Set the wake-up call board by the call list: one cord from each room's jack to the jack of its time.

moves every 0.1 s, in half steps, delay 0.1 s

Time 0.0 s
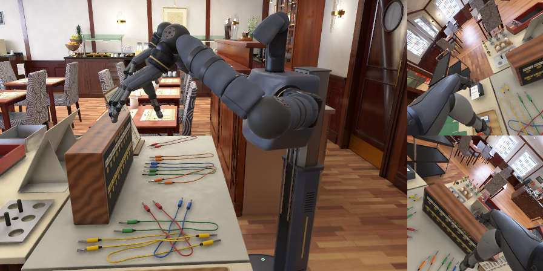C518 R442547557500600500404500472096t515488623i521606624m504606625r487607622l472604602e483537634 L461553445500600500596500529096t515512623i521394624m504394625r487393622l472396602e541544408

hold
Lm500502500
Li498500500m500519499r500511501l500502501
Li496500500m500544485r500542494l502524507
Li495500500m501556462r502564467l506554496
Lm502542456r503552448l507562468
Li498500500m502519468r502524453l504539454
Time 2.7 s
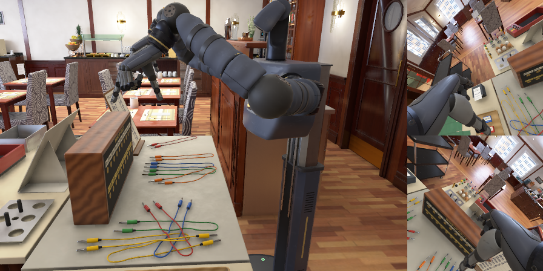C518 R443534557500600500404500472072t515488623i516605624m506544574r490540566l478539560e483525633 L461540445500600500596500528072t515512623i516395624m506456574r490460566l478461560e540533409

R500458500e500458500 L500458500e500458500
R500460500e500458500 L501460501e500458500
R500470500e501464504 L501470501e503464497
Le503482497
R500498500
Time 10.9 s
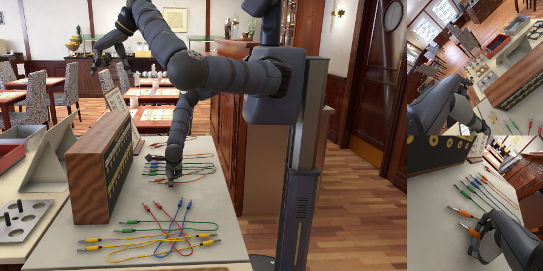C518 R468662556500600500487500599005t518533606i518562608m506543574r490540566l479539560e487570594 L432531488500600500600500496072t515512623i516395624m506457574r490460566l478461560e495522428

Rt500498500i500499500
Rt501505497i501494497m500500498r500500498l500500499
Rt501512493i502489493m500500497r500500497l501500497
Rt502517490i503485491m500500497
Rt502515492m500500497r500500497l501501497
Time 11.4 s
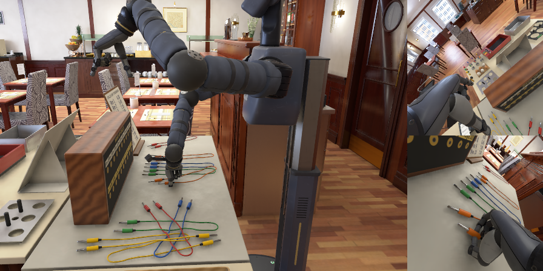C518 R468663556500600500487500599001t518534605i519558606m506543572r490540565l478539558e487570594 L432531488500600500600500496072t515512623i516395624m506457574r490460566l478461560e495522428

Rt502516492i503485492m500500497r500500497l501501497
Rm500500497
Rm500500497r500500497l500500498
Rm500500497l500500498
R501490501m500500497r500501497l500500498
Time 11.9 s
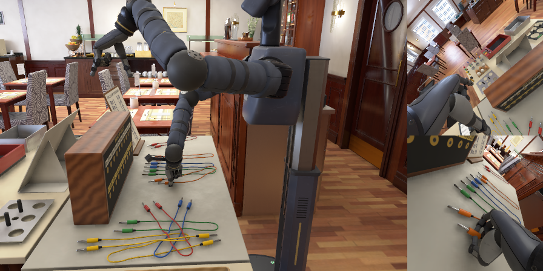C518 R468662556500600500486500599000t518536605i519558607m506543568r490540561l479540554e487570594 L432531488500600500600500496072t515512623i516395624m506457574r490460566l478461560e495522428

R501472501
R500450500500498500500i503484491m500501497r500501498l500501498
R501432501500496500500
R516432499500488500500
R540448492500476500500m500501499r500501499l500501499
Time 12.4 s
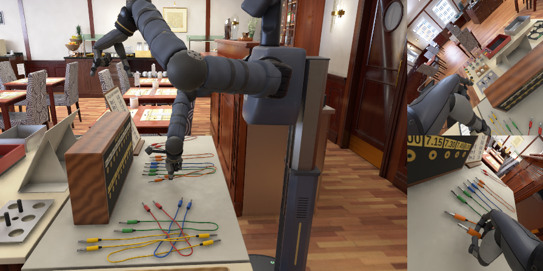C518 R468654556500600500485500599000t518536605i519558607m506544564r490541557l479541552e485564598 L432531488500600500600500496072t515512623i516395624m506457574r490460566l478461560e495522428

R561470488500468500500
R572492485503466500500
R577506484501466499500r499502499
R577510484500464500500
R564516485500468500500
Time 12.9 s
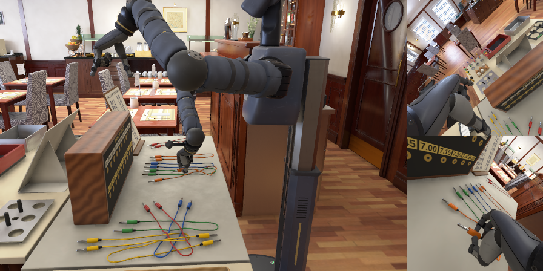C518 R483645553499600500460500592001t518536605i519558607m506545563r490542556l478542551e483560598 L432531488500600500600500496072t515512623i516395624m506457574r490460566l478461560e495522428

R544530485501474499500
R524540488501480499500e513532485
R507540490500486500500e517540500
R497536494e517536506
R497534500
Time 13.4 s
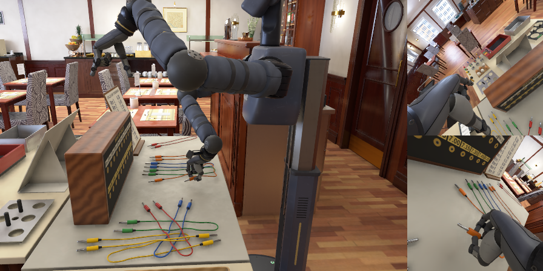C518 R495653549500600500438500579001t518536605i519558607m506545563r490543556l478542551e486567593 L432531488500600500600500496072t515512623i516395624m506457574r490460566l478461560e495522428

R500528500
R500520500
R500514500
R500508500
hold
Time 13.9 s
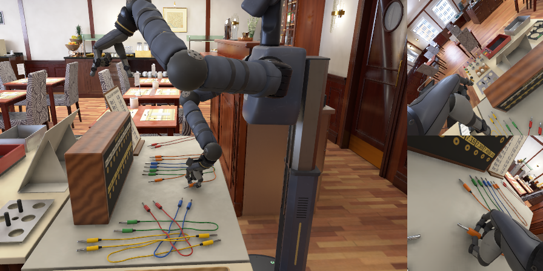C518 R495661549500600500437500578001t518536605i519558607m506545563r490543556l478542551e488572592 L432531488500600500600500496072t515512623i516395624m506457574r490460566l478461560e495522428

R500500500500498500500
hold
hold
Rt501508496i501491495
Rt500499500i500499500
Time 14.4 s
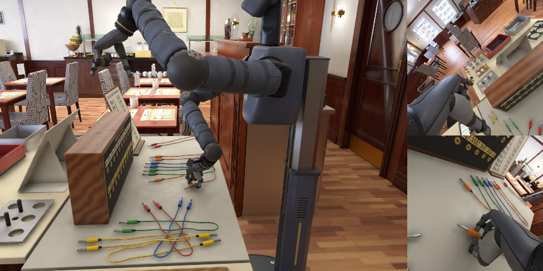C518 R495661549500600500436500577001t518536605i519558607m506545563r490543556l478542551e488572592 L432531488500600500600500496072t515512623i516395624m506457574r490460566l478461560e495522428

Rt500499500i500501500
Rt500498500i500503500
Rt500497500i500503499
Rt500494500i500505499m500499503r500499502l500499501
Rm500499506r501496503l501498505
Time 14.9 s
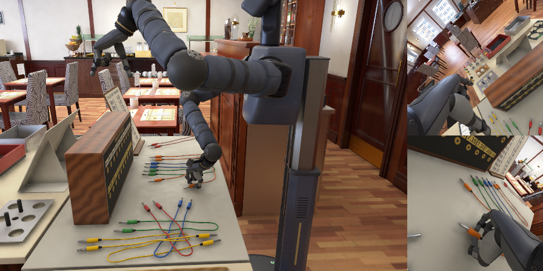C518 R495661549500600500436500577005t518533606i518561608m506545563r490543556l478542551e488572592 L432531488500600500600500496072t515512623i516395624m506457574r490460566l478461560e495522428

Rt500497501i499503501r500499505l500499504
Rt500500501m500500506r500499504l501498504
Rm500500506r500501505l500499504
R500492500r500499505l501499504
R500474500
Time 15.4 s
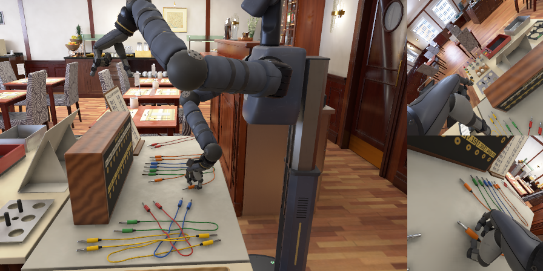C518 R495661549500600500436500577011t517528606i517565608m506544570r490541561l478540555e488572592 L432531488500600500600500496072t515512623i516395624m506457574r490460566l478461560e495522428

R501456501499502501500r500500502
R501442501497502503500m500500501r500500501l500500501
R490436507494504506500r500500501
R474438517490508513500
R459456529487512518500
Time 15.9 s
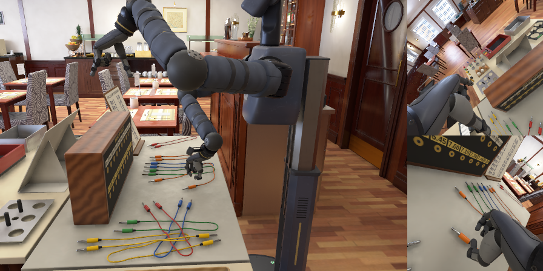C518 R494650549498600498437500578011t517529607i517565608m506544574r490540565l479539559e485565596 L432531488500600500600500496072t515512623i516395624m506457574r490460566l478461560e495522428

R444482537486514522500
R439498540483514525500
R437502542483514525500
R437502542486514525500
R439504540486514525500
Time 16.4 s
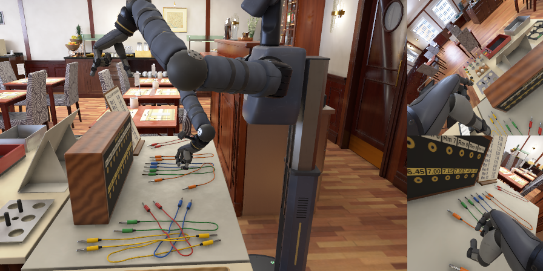C518 R478643559475596485448500586011t517529607i517565608m506544574r490540566l478539559e484559609 L432531488500600500600500496072t515512623i516395624m506457574r490460566l478461560e495522428

R446514530487512524500
R457530519491510520500
R470538510494508514500
R482536501496504510500
R492524497
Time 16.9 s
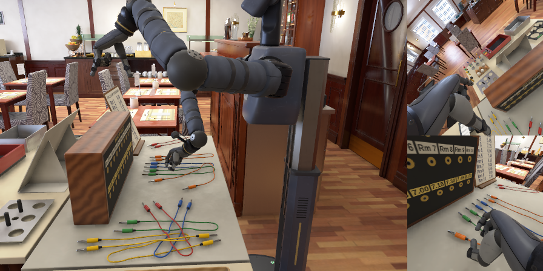C518 R464647566456587479457500590011t517529607i517565608m506544574r490540566l478539560e486562615 L432531488500600500600500496072t515512623i516395624m506457574r490460566l478461560e495522428

R499510499499500501500
hold
hold
hold
R485504496500502500500
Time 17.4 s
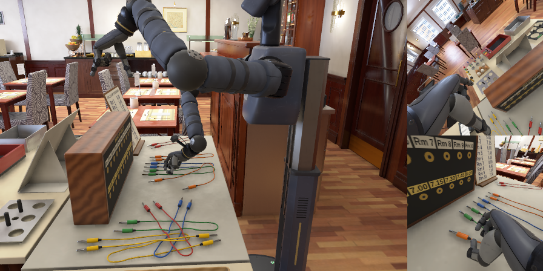C518 R462651565453585478458500591011t517529607i517565608m506544574r490540566l478539560e487564614 L432531488500600500600500496072t515512623i516395624m506457574r490460566l478461560e495522428

R470508490
R466514488501502499500
R470520490501504499500
R483526494500502500500
R496530499
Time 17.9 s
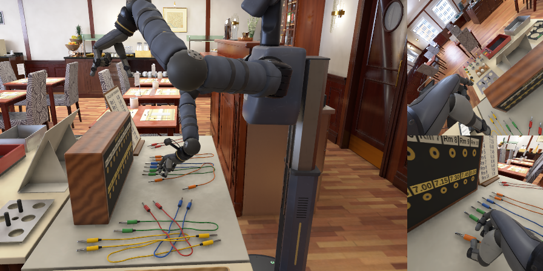C518 R455655563453586480461500592011t517529607i517565608m506544574r490540566l478539560e487566610 L432531488500600500600500496072t515512623i516395624m506457574r490460566l478461560e495522428

R503528500
R503522500
R500516500
R500512500
R500506500
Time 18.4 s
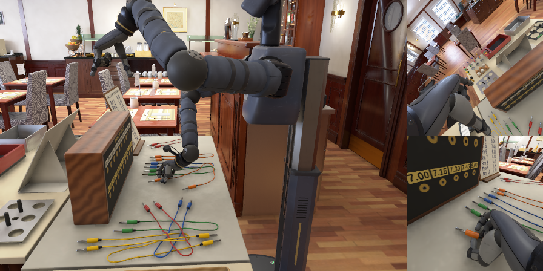C518 R455661563453586480460500592011t517529607i517565608m506544574r490540566l478539560e489570608 L432531488500600500600500496072t515512623i516395624m506457574r490460566l478461560e495522428

hold
hold
Rt500499500
Rt500505500i501495500
hold
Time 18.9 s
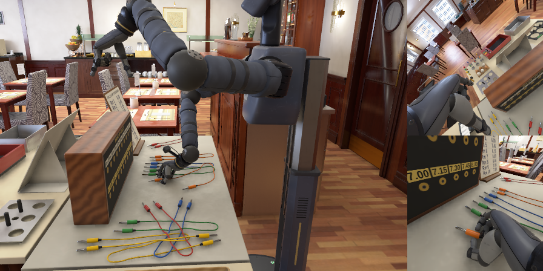C518 R455662563453586480460500592011t518529606i517565608m506544574r490540566l478539560e489570608 L432531488500600500600500496072t515512623i516395624m506457574r490460566l478461560e495522428

Ri501495500
Ri501495500
Ri500495500
Rt500497499i500499499
Rt500506497i501492496m500500499r500500499l500500499
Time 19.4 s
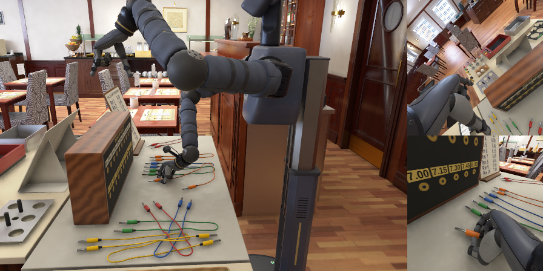C518 R455662563453586480460500592003t518533607i518559609m506544574r490540566l478539560e489570608 L432531488500600500600500496072t515512623i516395624m506457574r490460566l478461560e495522428

Rt502514493i503486492m500500497r500500497l501500497
Rt502519490i504483489
Rt502514493i503487493m500500497r500500497
Rt501509496i502491496m500500497r500500497l501501497
Rt500507497i501493497m500500497
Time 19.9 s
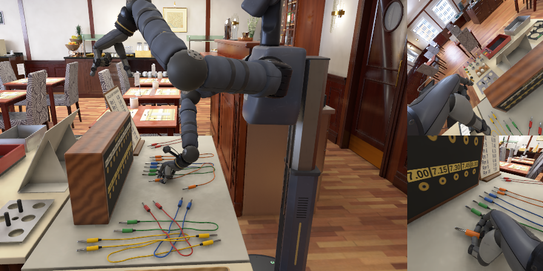C518 R455662563453586480460500592001t518534606i519557607m506544571r490540563l479539557e489570608 L432531488500600500600500496072t515512623i516395624m506457574r490460566l478461560e495522428

Rm500500497r500500497
Rm500500497r500500497l500500498
hold
R500492500i502492496m500500497r500501497l500500498
R500474500
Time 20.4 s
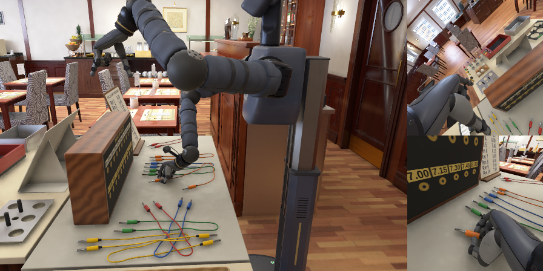C518 R455662563453586480460500592002t518534606i518557608m506544566r490540559l479540553e489570608 L432531488500600500600500496072t515512623i516395624m506457574r490460566l478461560e495522428

R499452501497502500500
R499434501494504497500t501507496m500501498r499501499l500501499
R497428497489506494500t502508496i501491495
R492434497482508493500t502510495i501489494r499502499
R486450494475512491500t502512493i501488492l500501499
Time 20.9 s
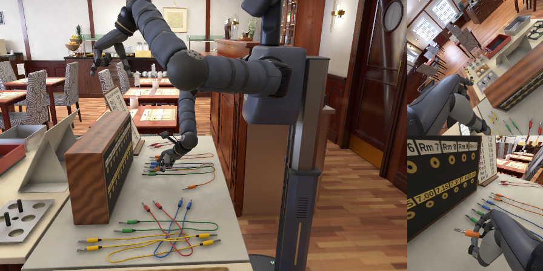C518 R455646562454586476464507593002t518534606i520557608m506545563r490541556l479541551e486562614 L432531488500600500600500496072t515512623i516395624m506457574r490460566l478461560e495522428

R483472491470514490500t501511494i501489493
R483484491469514488500t501508496i500492495r500501499
R483488491470514490500i498492495
R480486491469514491500i502493496
R480486491468514492500
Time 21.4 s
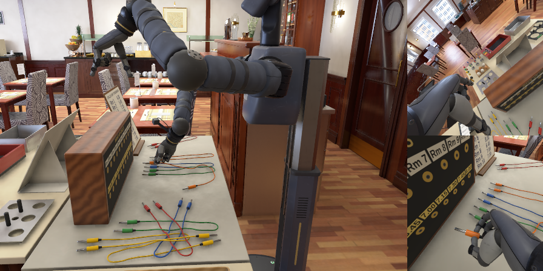C518 R450639559458581458479536591002t518534606i519557607m506545563r490543555l478542550e488557624 L432531488500600500600500496072t515512623i516395624m506457574r490460566l478461560e495522428

R480490491469514494500
R480494491470514495500
R470504493472512497500
R459518492477510497500
R459526495483508497500i501491496
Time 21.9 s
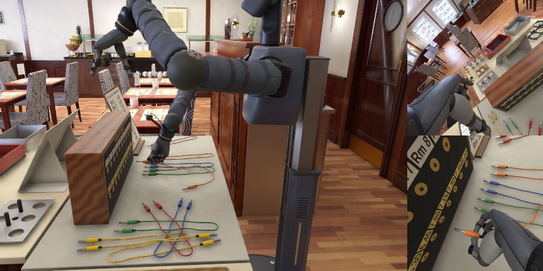C518 R443638556455568442492561579002t518534606i520557608m506545563r490543555l478542550e491558630 L432531488500600500600500496072t515512623i516395624m506457574r490460566l478461560e495522428

R466526497489504500500t502510494i501490494
R477518500494502500500t502512493i501488493
R492508500t502511494i501489494
Rt502509495i501491495
Rt502507496i499492496
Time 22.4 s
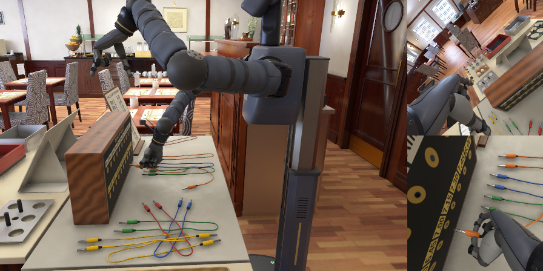C518 R436643555454565439495567574002t518534606i521557608m506545563r490543555l478542550e492562629 L432531488500600500600500496072t515512623i516395624m506457574r490460566l478461560e495522428

hold
Ri499492496
R497500500499500496500
R493504501500498489500
R491504503502498487500
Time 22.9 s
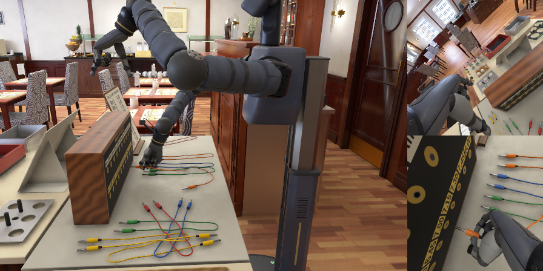C518 R436643555456566439497567574002t519534606i518557608m506545563r490543555l478542550e492562629 L432531488500600500600500496072t515512623i516395624m506457574r490460566l478461560e495522428

R496502501500500492500
hold
hold
R496490499
R487482496
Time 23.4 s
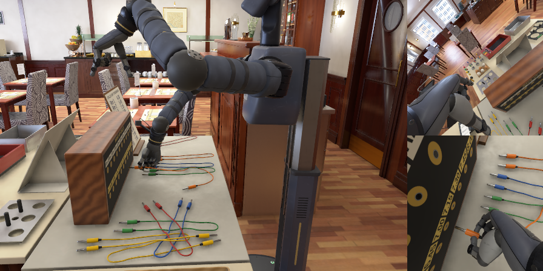C518 R435644556460568439500567574002t519534606i518557608m506545563r490543555l478542550e491561627 L432531488500600500600500496072t515512623i516395624m506457574r490460566l478461560e495522428

R485488496
R484498498
R484500498
R486500500
R487500501
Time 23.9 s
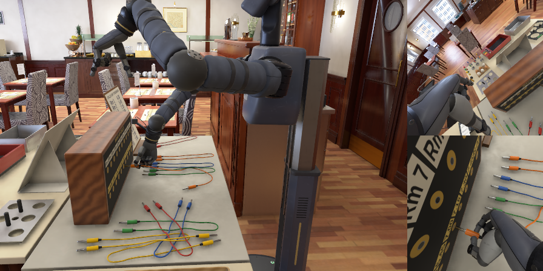C518 R431642555460568439500567574002t519534606i518557608m506545563r490543555l478542550e489560626 L432531488500600500600500496072t515512623i516395624m506457574r490460566l478461560e495522428

R489502503
R490502501
R493502501
R494502503
hold
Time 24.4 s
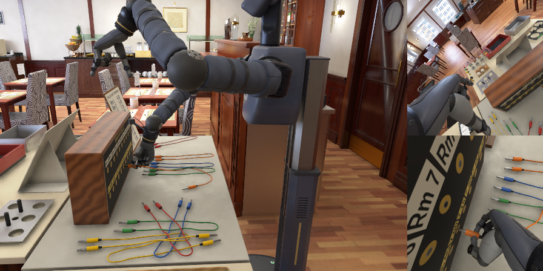C518 R428642555460568439500567574002t519534606i518557608m506545563r490543555l478542550e489560624 L432531488500600500600500496072t515512623i516395624m506457574r490460566l478461560e495522428

Rt500508496i502491494
Rt500510495i502489493
R500500500501502501500t501513494i503487492
R499500499501506507500t501508496i502491495
R496498499498510513500t501507497i501492496
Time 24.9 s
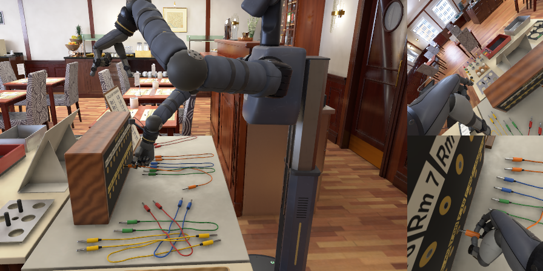C518 R428642556459568439500567575002t518534606i518557608m506545563r490543555l478542550e489560624 L432531488500600500600500496072t515512623i516395624m506457574r490460566l478461560e495522428

R492498500498508510500
R486498500t501509496i502490495
R482494498t501511495i502488494
R480490497t502513493i503487492
R483494494t502515492i503485491
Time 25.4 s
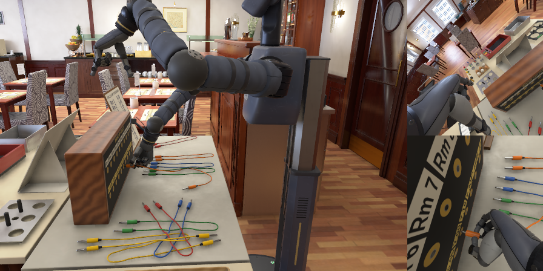C518 R425642555452565441500567574002t517534606i518557608m506545563r490543555l478542550e489561623 L432531488500600500600500496072t515512623i516395624m506457574r490460566l478461560e495522428

R483498491t503516491i504483490
R482502493t503518490i504482488
R480504494
R479506498
R476506501500500500500i504482489
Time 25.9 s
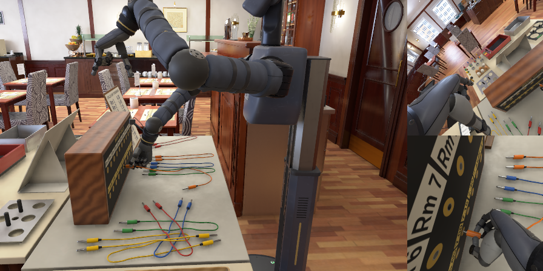C518 R424642555452565441500567574001t516535605i518557608m506545563r490543555l478542550e489562622 L433530489500600500600500496072t515512623i516395624m506457574r490460566l478461560e495522428

R474504505
R473500510
R470496510
R469492505
R470496501
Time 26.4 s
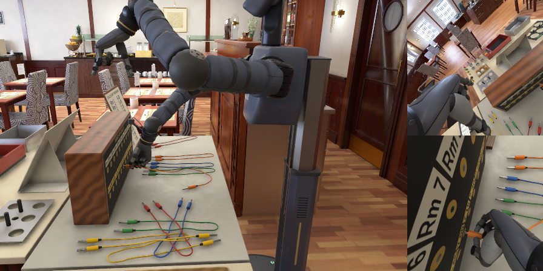C518 R423642555452565441500567574001t512535605i518557608m506545563r490543555l478542550e489562622 L433530488500600500600500496072t515512623i516395624m506457574r490460566l478461560e495522428

R475498497
R497500497
R508498500e500490508
R508500500
Rt505516491i504483489
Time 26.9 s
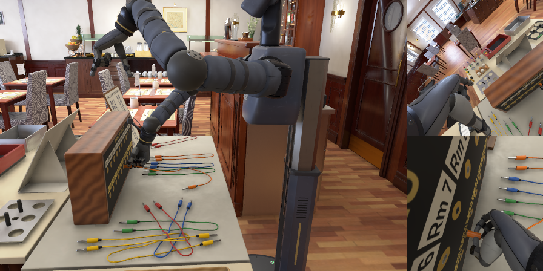C518 R422642555451565441500567574001t514535606i518557608m506545563r490543555l478542550e488561621 L432531488500600500600500496072t515512623i516395624m506457574r490460566l478461560e495522428

Rt505518490i504481488
hold
hold
R496494499t505519489i504481487
R489490497
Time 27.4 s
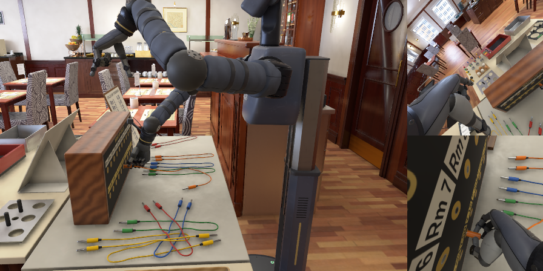C518 R422642555452565441500567574001t515535606i519557609m506545563r490543555l478542550e488561621 L432531488500600500600500496072t515512623i516395624m506457574r490460566l478461560e495522428

R486492494
R487498490
R487502490
R487506493
R486508497
